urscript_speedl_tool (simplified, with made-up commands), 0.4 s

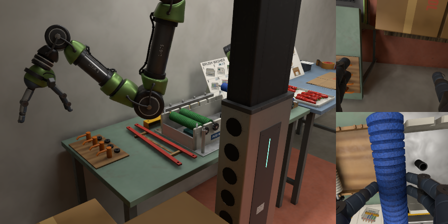R 385 536 1610, 1 100 0, -76 1 -65, 40, tips 0 -28 144, 12 28 146, -12 28 146. L -391 373 896, 0 100 0, -76 0 -65, 126, tips 0 75 145, 12 -74 147, -12 -74 147. Base. Camera 719, 0 39 92, 100 0 0

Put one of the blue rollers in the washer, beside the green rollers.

right: speedl(in_tool([-0.012, 0.279, -0.005, 0.00, 0.00, 0.00]), a=5)
right: rq_move(204)
right: set_thumb([0.000, 0.000, 0.000])
right: set_index([0.000, 0.000, 0.000])
right: set_middle([0.000, 0.000, 0.000])
left: speedl(in_tool([0.000, 0.001, 0.000, 0.00, 0.00, 0.00]), a=5)
left: rq_move(0)
left: set_thumb([0.000, 0.000, 0.000])
left: set_index([0.000, 0.000, 0.000])
left: set_middle([0.000, 0.000, 0.000])
set_base([0.000, 0.000, 0.000])
